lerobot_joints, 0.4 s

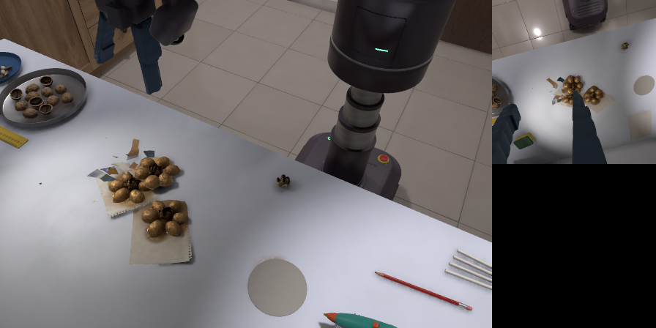R joints 17 22 8 9 -3 25 -26, 638 -299 234, 5 4 -100, 7 100 4, 116. Torso joints 271. Camera 1077 161 718, -56 -32 -76, -50 87 0
{"j1.pos": 16.8, "j2.pos": 21.7, "j3.pos": 8.0, "j4.pos": 9.1, "j5.pos": -3.4, "j6.pos": 25.4, "j7.pos": -26.4, "grip.pos": 100, "t1.pos": 270.7}

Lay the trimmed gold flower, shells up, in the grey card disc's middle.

{"j1.pos": 14.0, "j2.pos": 23.7, "j3.pos": 9.1, "j4.pos": 10.9, "j5.pos": 1.8, "j6.pos": 19.9, "j7.pos": -23.2, "grip.pos": 100, "t1.pos": 270.7}
